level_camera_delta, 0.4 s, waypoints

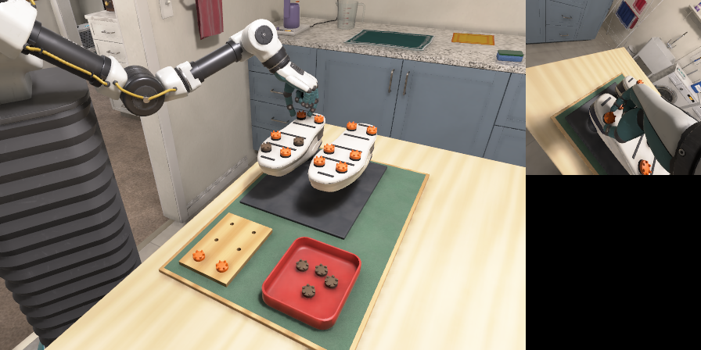R 87 429 931, -1 100 0, 99 1 -17, 17, tips 14 25 125, 15 69 125, 7 45 63, -10 42 57, -22 42 51. Base. Camera 1445, -2 56 83, 100 4 0

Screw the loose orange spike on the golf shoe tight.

R500500499500397500499t501500500i500500500m499498510r500498506l500497508 B500500500
